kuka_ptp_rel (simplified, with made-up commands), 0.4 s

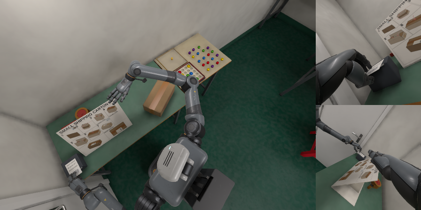R joints 64 70 -39 95 128 -71 -45, 580 -144 1090, 2 29 -96, 11 95 29, 28, tips 58 103 74, 33 143 96, 6 152 102, -22 144 97. L joints -23 33 10 117 30 -11 6, 536 443 882, 74 1 -67, -67 -1 -74, 23, tips 17 -27 123, 25 -67 124, 6 -67 125, -13 -40 67. Torso joints 603. Base. Camera 112 49 1968, 26 -30 -92, -79 -62 -2

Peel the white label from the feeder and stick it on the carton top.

R: GRIP(28.3)
L: PTP_REL {A1 0.37, A2 -0.11, A3 -0.16, A4 -0.33, A5 -0.10, A6 -0.01, A7 -0.09}
L: GRIP(20.8)
L: SET_thumb({thumb_x -0.1, thumb_y -3.4, thumb_z -0.1})
L: SET_index({index_x 0.1, index_y 1.1, index_z 0.0})
L: SET_middle({middle_x 0.0, middle_y 3.2, middle_z -0.1})
